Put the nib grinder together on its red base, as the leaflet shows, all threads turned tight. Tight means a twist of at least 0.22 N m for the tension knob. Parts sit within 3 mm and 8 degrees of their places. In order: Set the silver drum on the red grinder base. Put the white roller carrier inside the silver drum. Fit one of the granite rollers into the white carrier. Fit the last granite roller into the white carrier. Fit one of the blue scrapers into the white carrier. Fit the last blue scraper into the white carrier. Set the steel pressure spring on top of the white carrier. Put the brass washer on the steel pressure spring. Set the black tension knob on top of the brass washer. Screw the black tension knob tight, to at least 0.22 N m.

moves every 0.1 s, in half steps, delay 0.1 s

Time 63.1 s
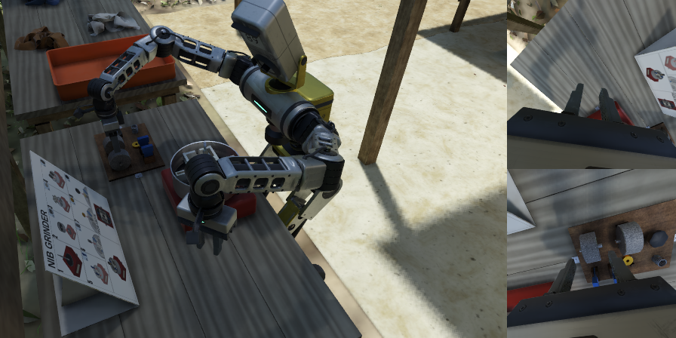C543 R391723513500600500456500590060e427656574 L484682380500600500408500540030e545650411

hold
R502514500
R504532497
R504540497500498500500
R502538498
R500524500
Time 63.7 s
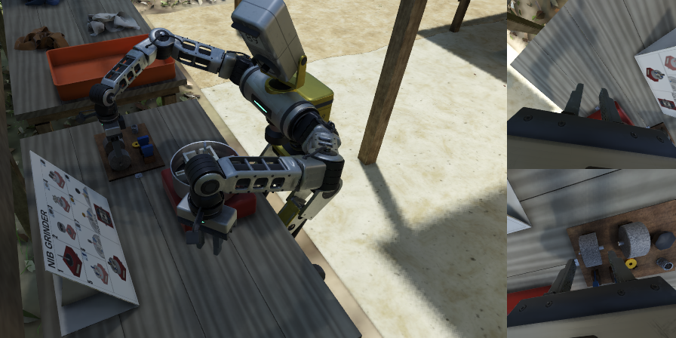C543 R391728513500600500456500590060e426659574 L484682380500600500408500540030e545650411

hold
hold
R500500500500500500465
hold
hold
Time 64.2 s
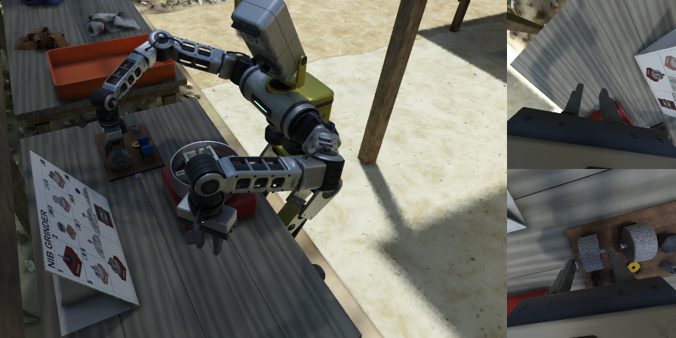C543 R391731513500600500456500590056e426660574 L484682380500600500408500540030e545650411

hold
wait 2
R500482500
R502460500
R511434492
R526416486
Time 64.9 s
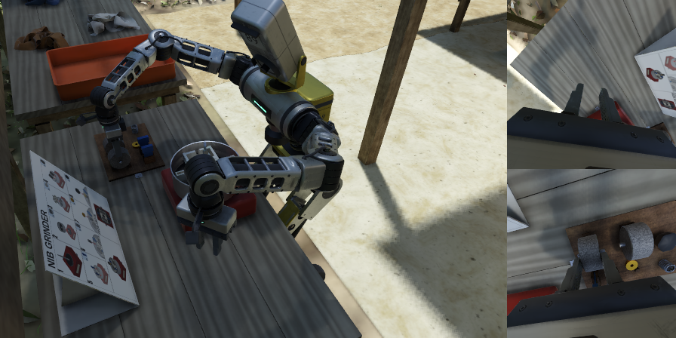C543 R391728513500600500455500590036e426658574 L484682380500600500408500540030e545650411

R541410479
R552412473
R558418470e522454488
R562420468e524454486
R564422467e524458484
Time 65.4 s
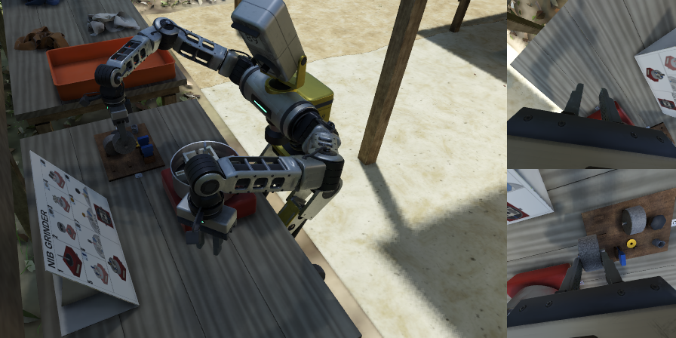C543 R403705507500600500455500590036e431647573 L484682380500600500408500540030e545650411

R565426465e525460480
R567428465
R569430464
R571432464
R573434462
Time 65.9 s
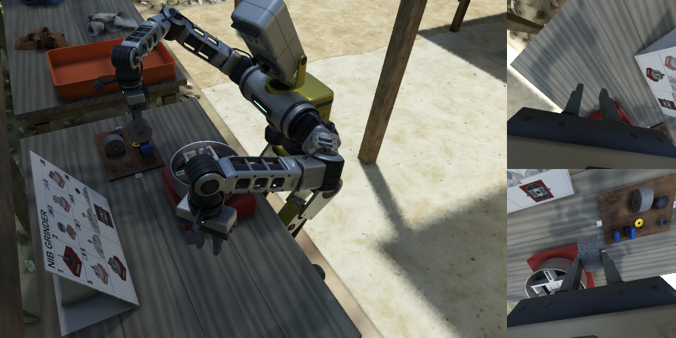C543 R421685497500600500456500590036e438636567 L484682380500600500408500540030e545650411

R575438461
R577440461
R578444459
R580450456
R584458456500498500500e549476455
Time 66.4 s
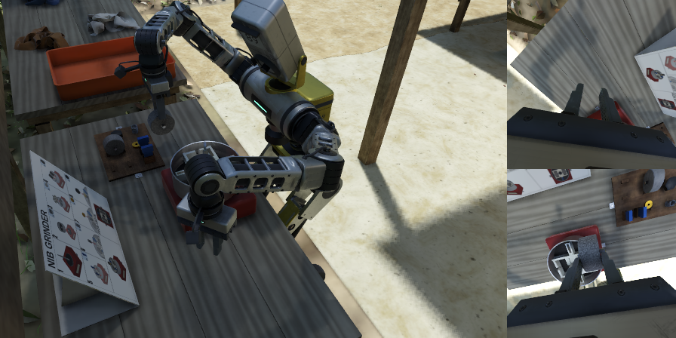C543 R442669486500600500456500590036e447628556 L484682380500600500408500540030e545650411

R586466455
R588482455
R588500455
R580530458
R567556465
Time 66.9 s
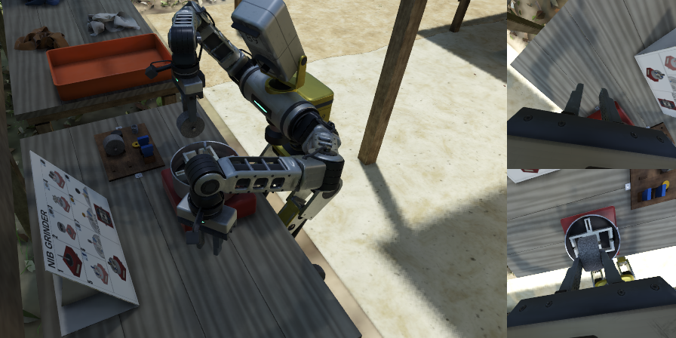C543 R466663473500600500455500589036e460624543 L484682380500600500408500540030e545650411

R549578476
R530588485
R515582491e492512491
R506566497
R502544500
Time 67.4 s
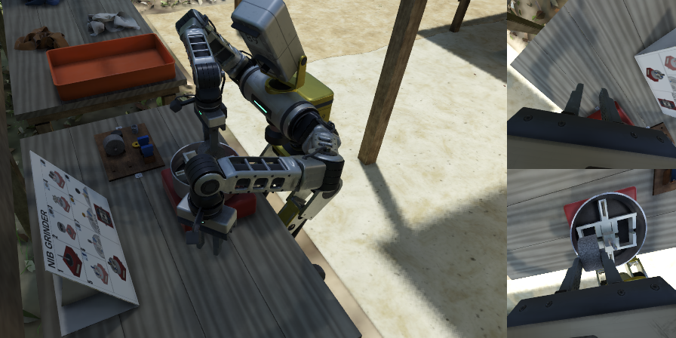C543 R478683467500600500455500589036e461627537 L484682380500600500408500540030e545650411

R500526500
R500512500
R500506502
hold
R500498500
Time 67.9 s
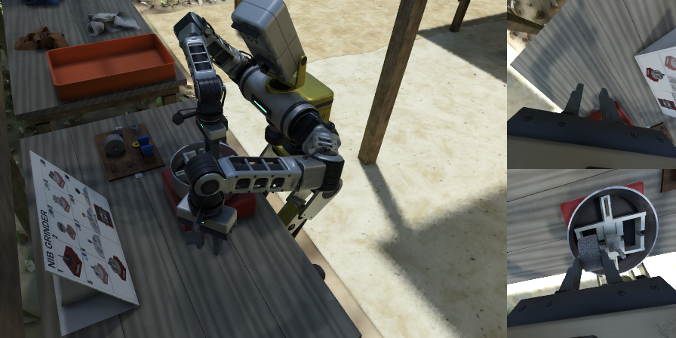C543 R478691467500600500455500589036e459629536 L484682380500600500408500540030e545650411

hold
R500498500
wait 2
R500514500
R500532500
R498536500500498500500
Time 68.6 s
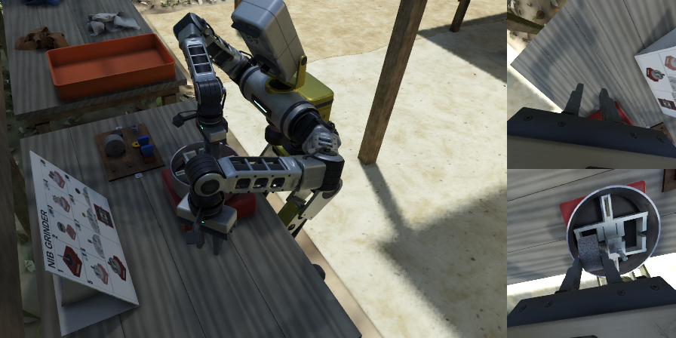C543 R478694467500600500455500589036e459629536 L484682380500600500408500540030e545650411

R500530500
R500530500
R500532500
R500532500
R502528500
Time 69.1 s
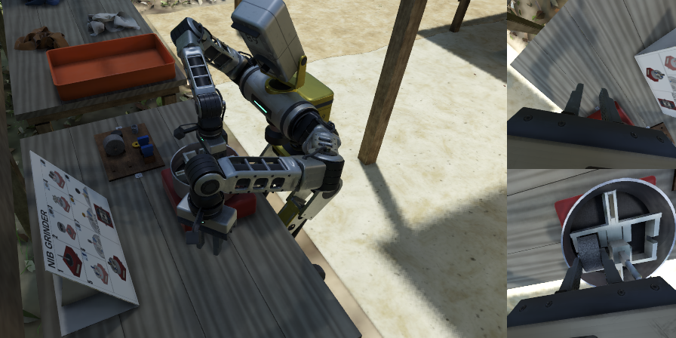C543 R478704467500600500454500589036e457632534 L484682380500600500408500540030e545650411

R500514500
R500502500
hold
hold
R500500502500500500510
hold
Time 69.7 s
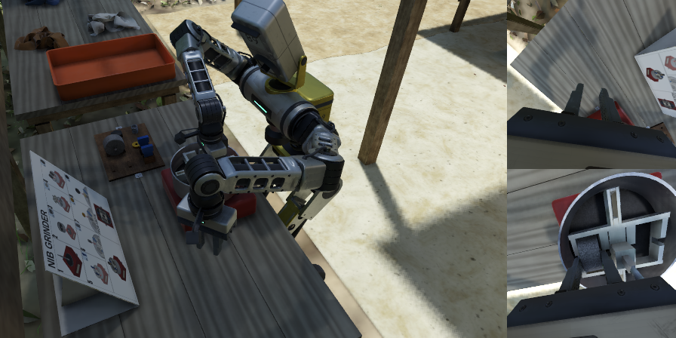C543 R478707467500600500454500589036e457633533 L484682380500600500408500540030e545650411

hold
hold
R500492500
R500474500
R500452500
R500432500
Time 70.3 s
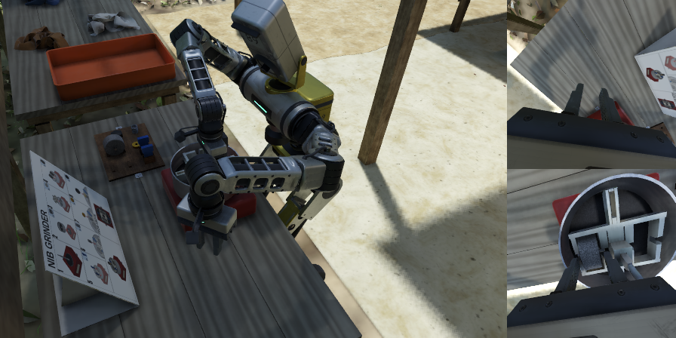C543 R478704467500600500454500589046e457632534 L484682380500600500408500540030e545650411

R496418503
R491410506
R471426519500500500514
R442460540
R420492554
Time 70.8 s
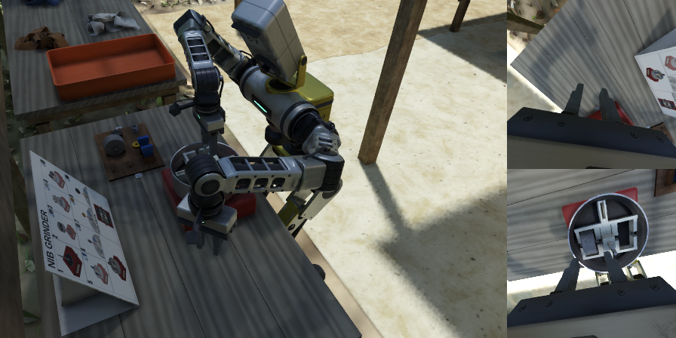C543 R475683469500600500454500589049e458627539 L484682380500600500408500540030e545650411

R414510557e457502562
R416518556
R416522556
R416528556
R418528554
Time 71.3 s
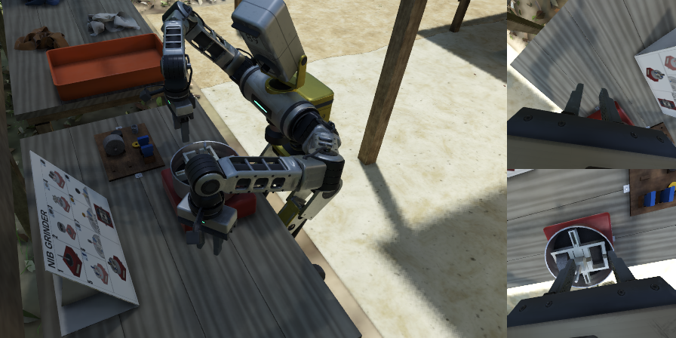C543 R452685484500600500454501589060e446629556 L484682380500600500408500540030e545650411

R418528554
R418532554
R420532554
R420534554e481524546
R420534554
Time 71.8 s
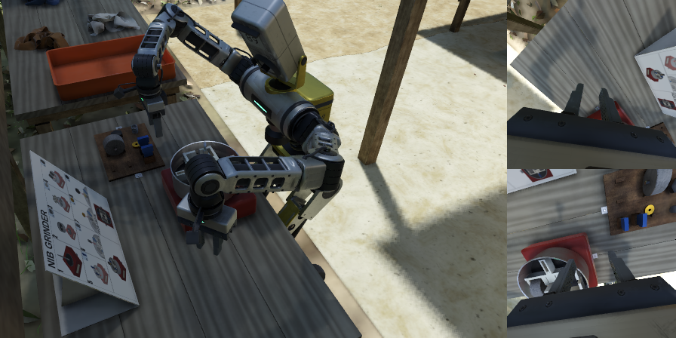C543 R430694500500600500454500589060e437637571 L484682380500600500408500540030e545650411

R420536554
R420538554
R419538552
R421540551500498502500
R421540551
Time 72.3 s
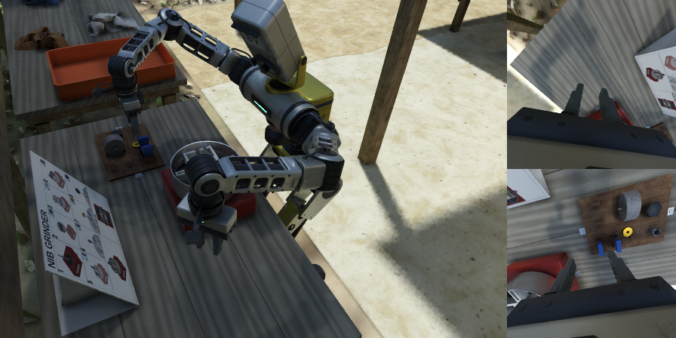C543 R407704515500600500454500589060e433645582 L484682380500600500408500540030e545650411

R423542551e489528518
R425546551e486536514
R433544546e486540512
R445542537e487536506
R461532525
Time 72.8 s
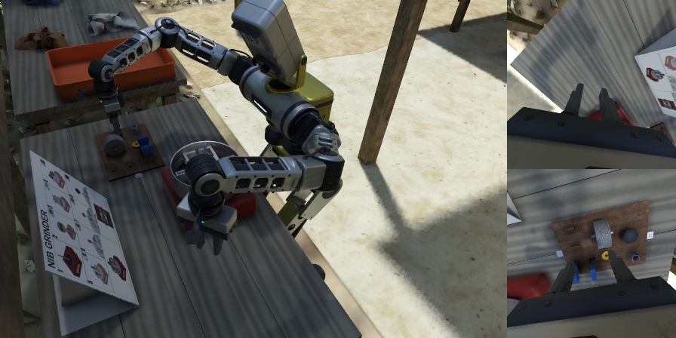C543 R387716529500600500453500588060e429655587 L484682380500600500408500540030e545650411

R478524514
R489516508
R494508503
R498504500
R500504500
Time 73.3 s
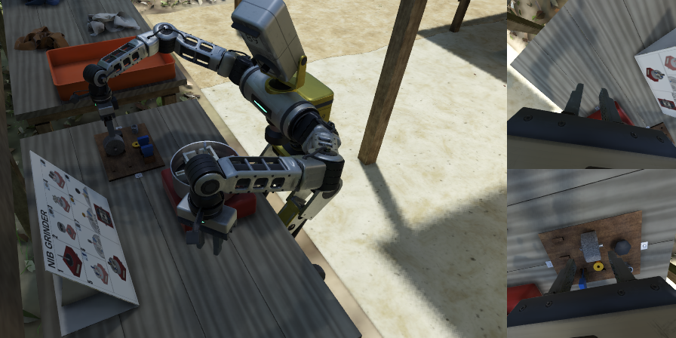C543 R381722533500600500453500588060e427659588 L484682380500600500408500540030e545650411

hold
hold
hold
R500516500
R500532500500502500500
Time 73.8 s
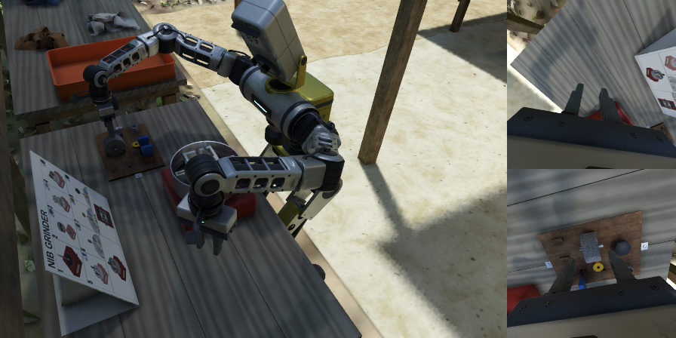C543 R381723533499600500453500588060e427659588 L484682380500600500408500540030e545650411

R500540500
R500536500500502500500
R502524500
hold
R500500500
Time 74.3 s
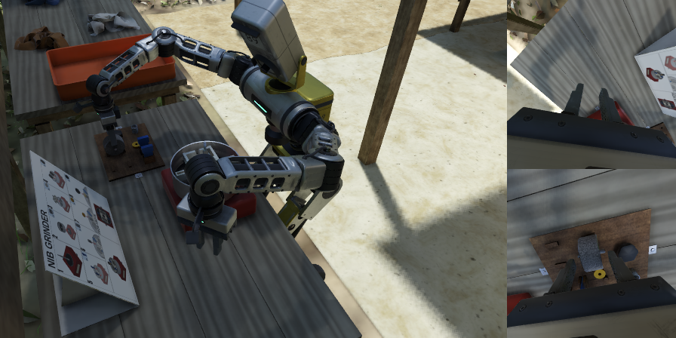C543 R381731533500600500455500589060e426663588 L484682380500600500408500540030e545650411

R500500500500500500465
R500500500
hold
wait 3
R500482500
R504462499
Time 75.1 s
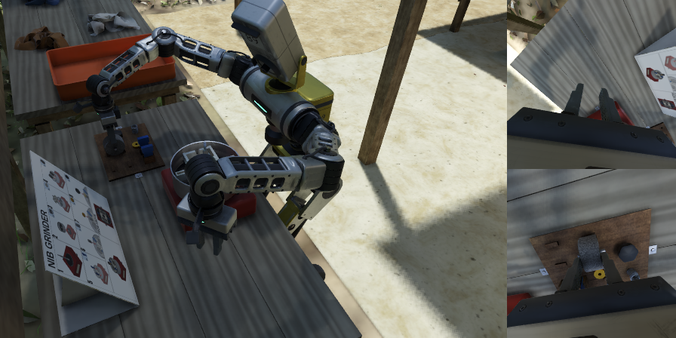C543 R381731533500600500455500589035e426663588 L484682380500600500408500540030e545650411

R517438491
R532424483
R550424473
R565430467e517458503
R573438464e516460497
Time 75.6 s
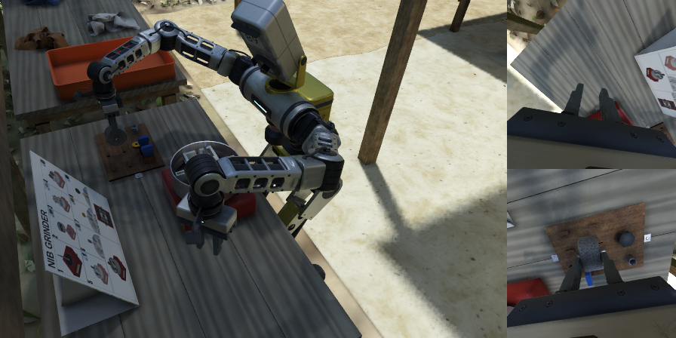C543 R388716530500600500455500589035e429656589 L484682380500600500408500540030e545650411

R577444461e513466496
R581450460e513468492
R583452460e514466486
R582456458e515468481
R584460458e515468477
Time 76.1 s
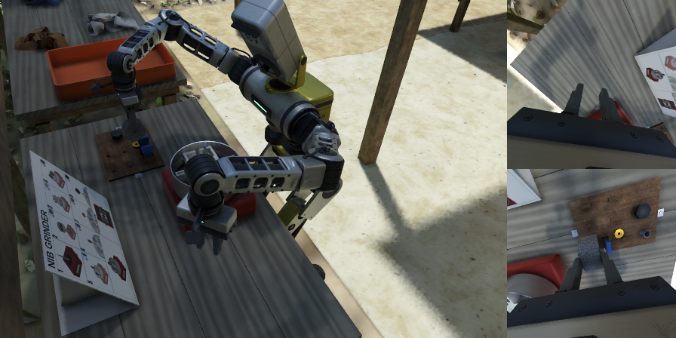C543 R409702519499600500455500589035e433646587 L484682380500600500408500540030e545650411

R584462458e516468473
R586464457e517466469
R586466457e518468465
R586468457e520468460
R588474457e523468458
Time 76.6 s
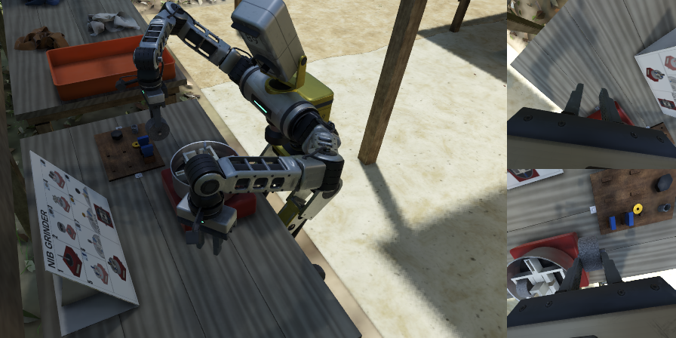C543 R433692507500600500455500589035e437637579 L484682380500600500408500540030e545650411

R588476455e525468453
R588482455e526472449
R586488455e528476449
R575500463e525482453
R560508470e520488462
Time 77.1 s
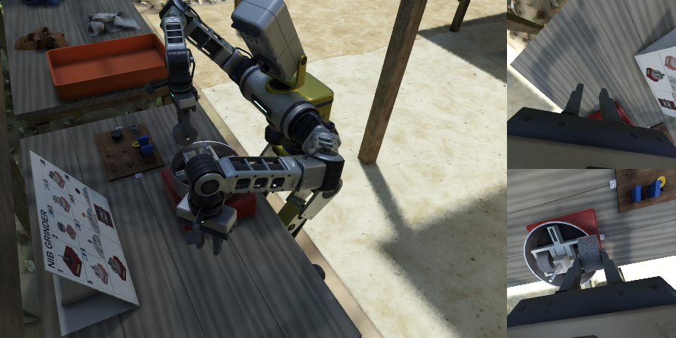C543 R457687494499600500455500589035e444629565 L484682380500600500408500540030e545650411

R536514482e510496476
R517516491e502502489
R506512499e499502496
R500506500e500500500
R498502500
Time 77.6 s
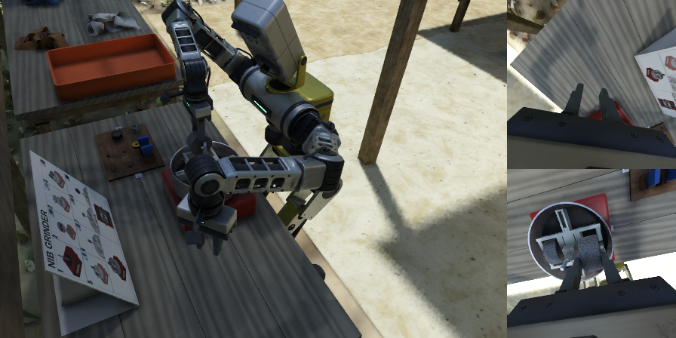C543 R466691490500600500455500589035e447628559 L484682380500600500408500540030e545650411

R500500500
hold
R500498500
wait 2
R500514500
R502532500
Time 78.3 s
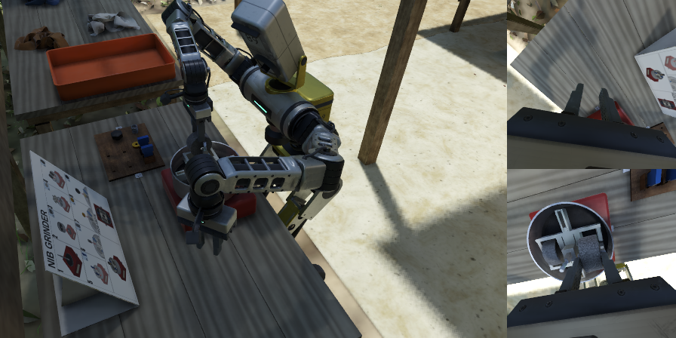C543 R466691490500600500455500589035e447628559 L484682380500600500408500540030e545650411

R500536500
R500530500
R502530500
R502532500
R500532500
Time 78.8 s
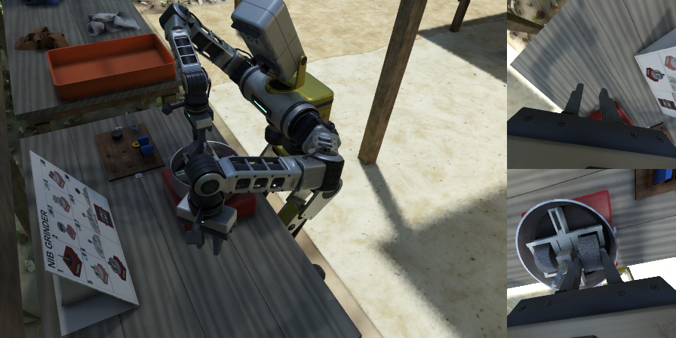C543 R466701490500600500455500589035e445631557 L484682380500600500408500540030e545650411

R500528500
R500516502
hold
hold
R500500500500500500510
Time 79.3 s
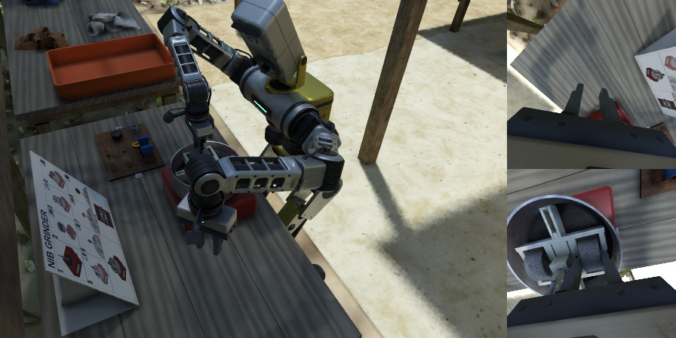C543 R466707490500600500455500589036e443633555 L484682380500600500408500540030e545650411

hold
hold
hold
R500492500
R500474500
R500454500
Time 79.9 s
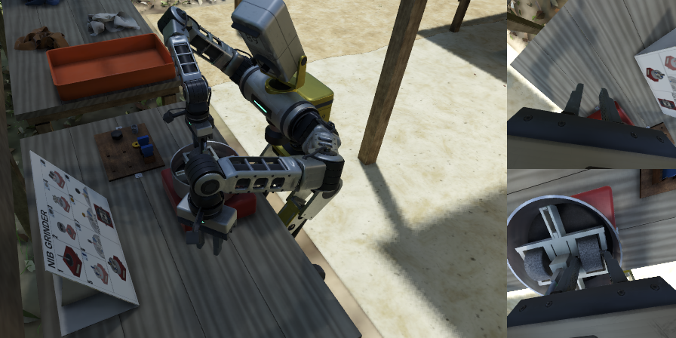C543 R466706490500600500455500589046e444632556 L484682380500600500408500540030e545650411

R500438500
R489432506500498500490
R469436519
R447462533
R430498544e479512554
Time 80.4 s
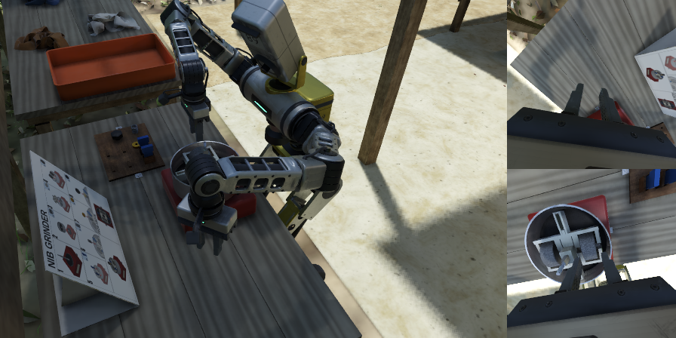C543 R463690492500600500454500589036e445629561 L484682380500600500408500540030e545650411

R423528547e473522557
R421540548
R423544547
R425548547
R426552545
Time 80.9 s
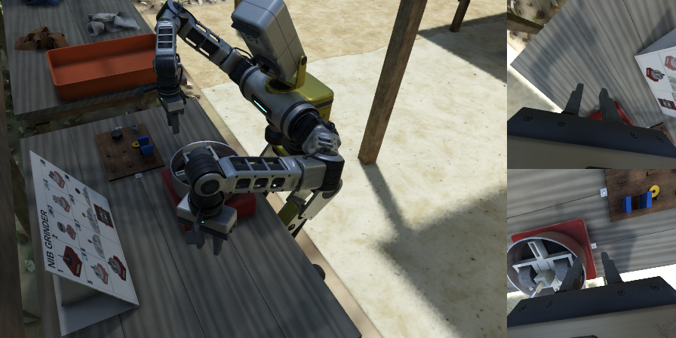C543 R442696504500600500454500589036e438636576 L484682380500600500408500540030e545650411

R428554544
R432556542
R434560541e487534533
R439558536e490530526
R450552530e491528520
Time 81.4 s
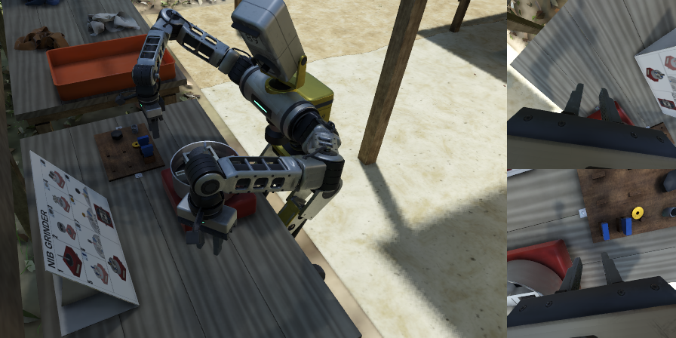C543 R423712517500600500454500589036e432647588 L484682380500600500408500540030e545650411

R465542522
R480532513
R491520506
R496512501
R498506500
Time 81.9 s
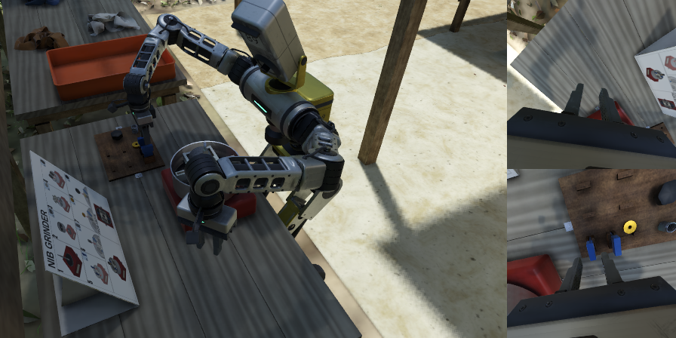C543 R415723522500600500454500589036e431653591 L484682380500600500408500540030e545650411

hold
R500502500
hold
hold
hold
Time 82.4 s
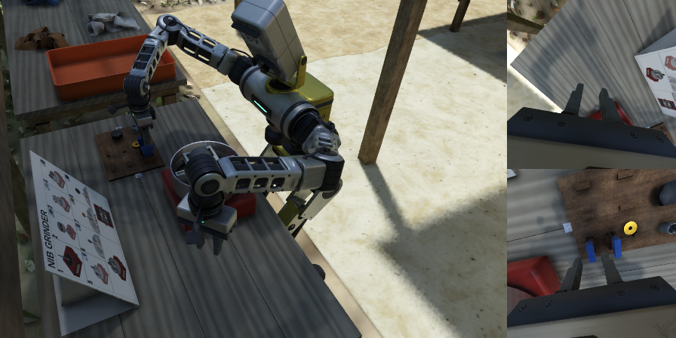C543 R414724522500600500454500589036e430653591 L484682380500600500408500540030e545650411

R502516498
R502536498500502500500
R502546500
R500542500
R500526500
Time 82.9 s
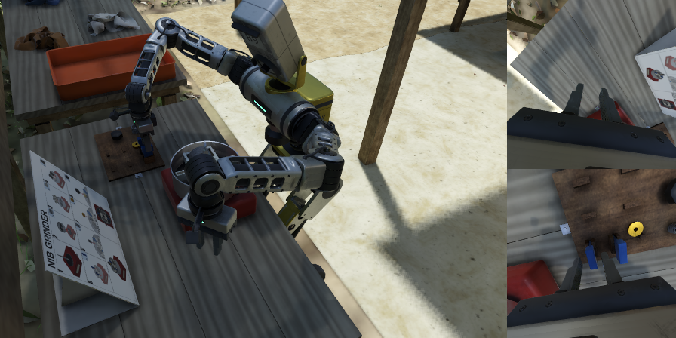C543 R415731522500600500455500589036e429655590 L484682380500600500408500540030e545650411

hold
hold
R500500500500500498471
hold
hold
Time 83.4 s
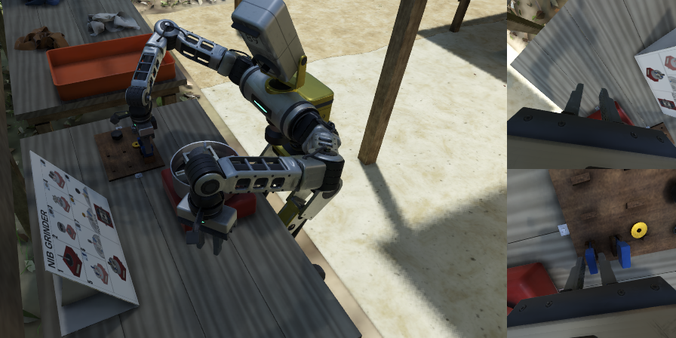C543 R414733522501600500455500589013e428657589 L484682380500600500408500540030e545650411

hold
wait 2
R500480500
R502458500
R504436497
R509422494
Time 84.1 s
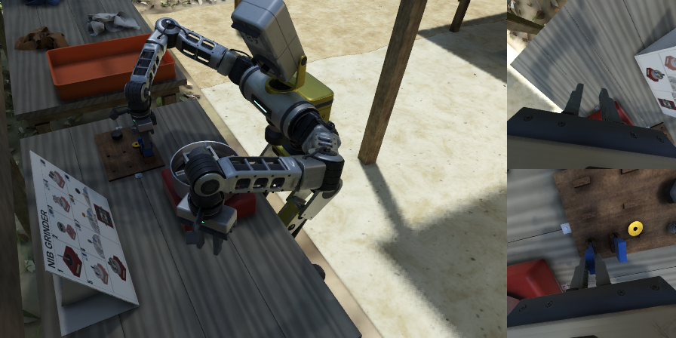C543 R415727522501600500455500589013e429656590 L484682380500600500408500540030e545650411

R526414488
R545412480
R562420472
R573430466
R579440463
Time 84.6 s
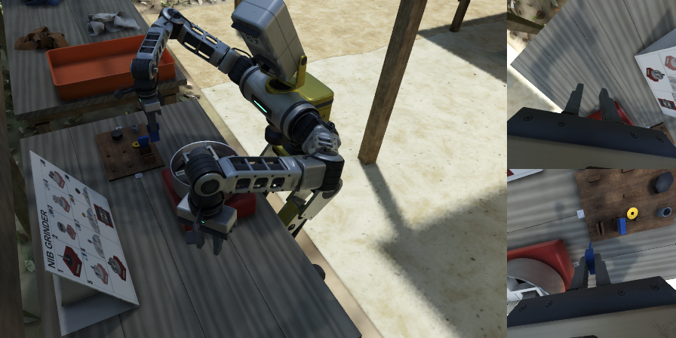C543 R426705516500600500455500589013e433646589 L484682380500600500408500540030e545650411

R583446462500500500500
R589452461e525454457
R591458459
R592464456
R592470456
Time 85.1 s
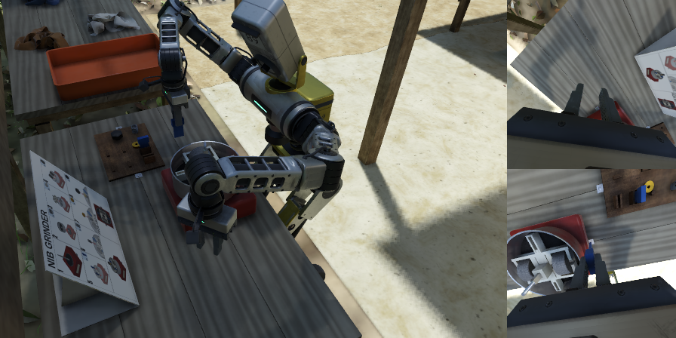C543 R450691505500600500455500589013e439634578 L484682380500600500408500540030e545650411

R594476456
R596482456
R596490456e545470438
R594500456
R583512460
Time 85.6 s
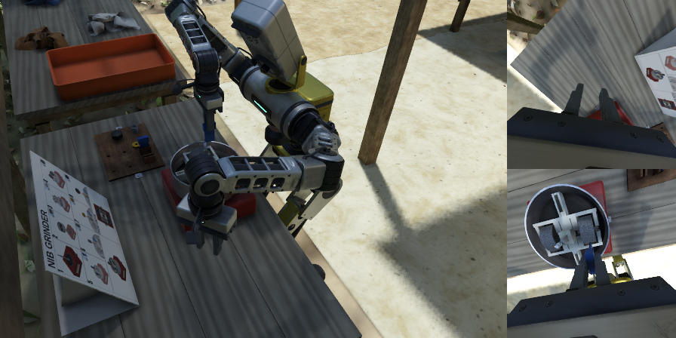C543 R476686493500600500455500589013e449625561 L484682380500600500408500540030e545650411

R568526469
R541530481
R517528493
R504520497
R500512500
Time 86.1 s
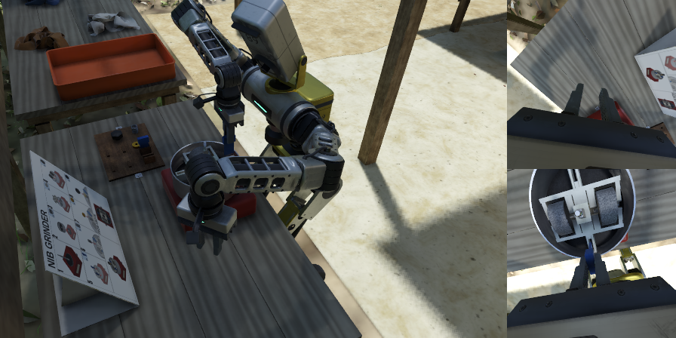C543 R489692487500600500455500589013e456624550 L484682380500600500408500540030e545650411

R500506500
hold
hold
hold
R498508500
R496518501
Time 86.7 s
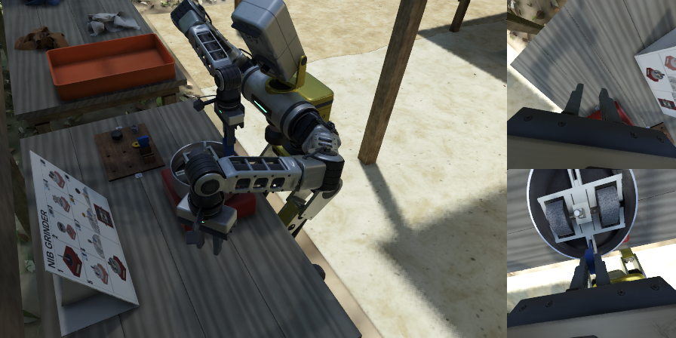C543 R489694487500600500455500589013e456624549 L484682380500600500408500540030e545650411

R498528500
R500534500
R500538502
R500540500
R500538500
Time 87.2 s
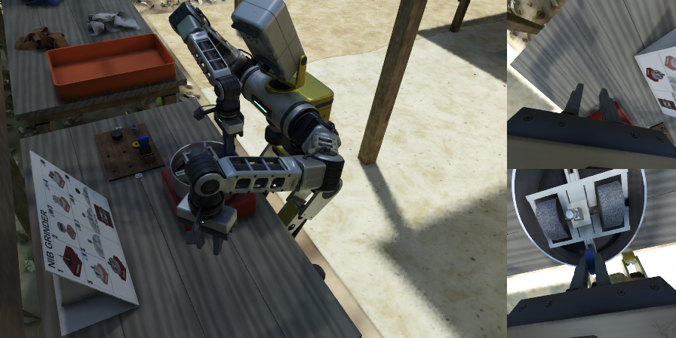C543 R489703487500600500455500589013e454626547 L484682380500600500408500540030e545650411

R500534500
R500520500
R500506500
hold
hold
R500500500500500500519
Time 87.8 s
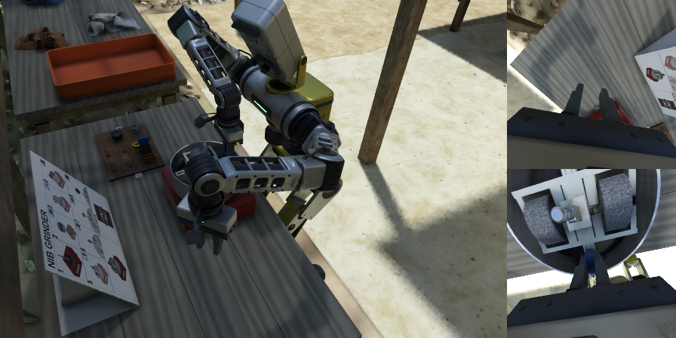C543 R489708487500600500455500589013e454628545 L484682380500600500408500540030e545650411

hold
hold
hold
R500490500
R500472500
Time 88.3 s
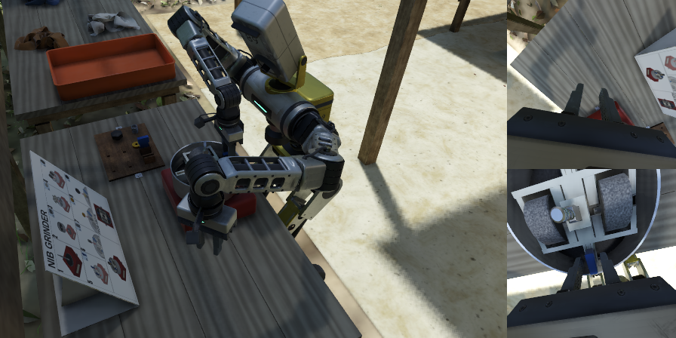C543 R489708487500600500455500589032e454628545 L484682380500600500408500540030e545650411

R489458506500500500504
R468452517
R446460531
R426480543
R413498551e463512573
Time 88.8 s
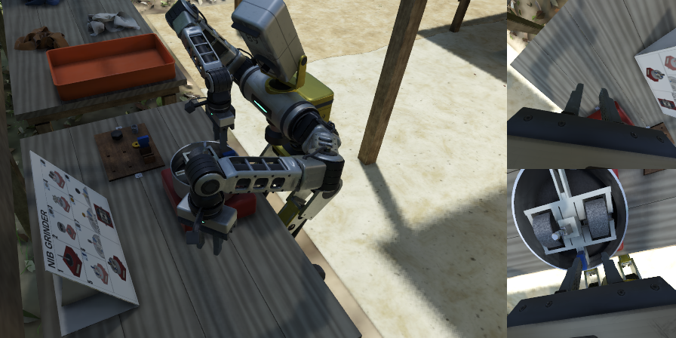C543 R480698492500600499455501589036e451626554 L484682380500600500408500540030e545650411

R409508553
R411514551
R411518551
R411522551
R413524551
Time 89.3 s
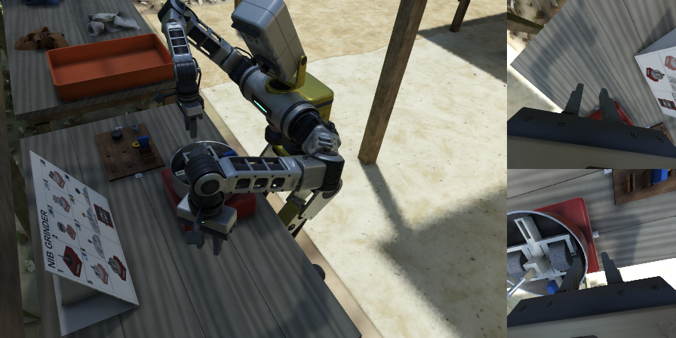C543 R455701506501600499455501589036e440633574 L484682380500600500408500540030e545650411

R413526549
R413528549e487534555
R415532550e492532550
R415534548
R415536548
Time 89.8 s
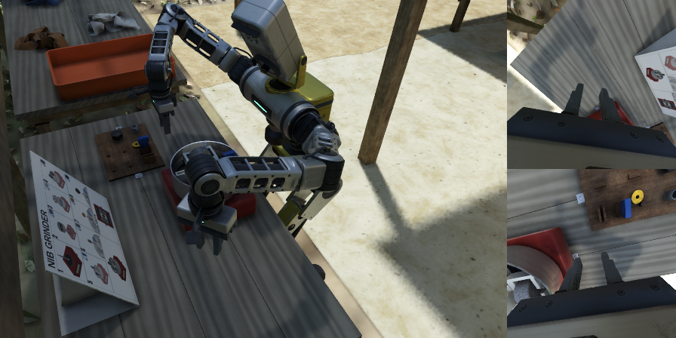C543 R432709521501600500454501589036e435643591 L484682380500600500408500540030e545650411

R417538548
R424540545
R437538537
R454534526e492534515
R470526517e493528509
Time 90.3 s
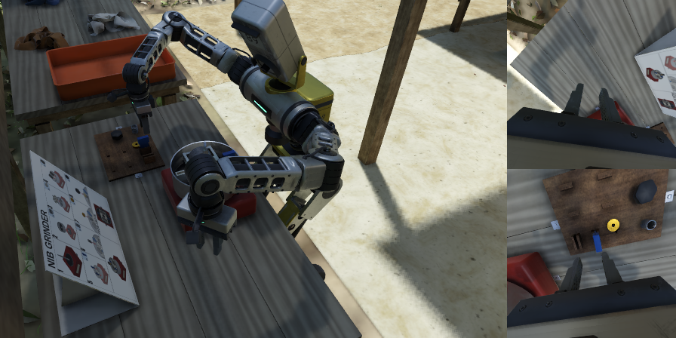C543 R411720533501600500455500589036e433654600 L484682380500600500408500540030e545650411

R483518509
R494510503
R498506500
hold
hold
